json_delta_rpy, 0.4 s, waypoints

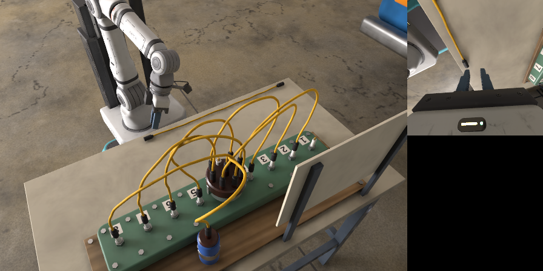R 388 -50 97, 5 -36 -93, 94 -30 17, 24. Base. Camera 1095 -310 867, -55 36 -76, 57 82 -3

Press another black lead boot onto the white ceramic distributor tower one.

{"arm": {"position": {"x": -23.1, "y": -18.3, "z": -35.5}, "rotation": {"roll": -5.2, "pitch": 10.3, "yaw": 9.1}}, "base": {"forward": 0.1, "left": 0.0, "turn_left": 0.0}}
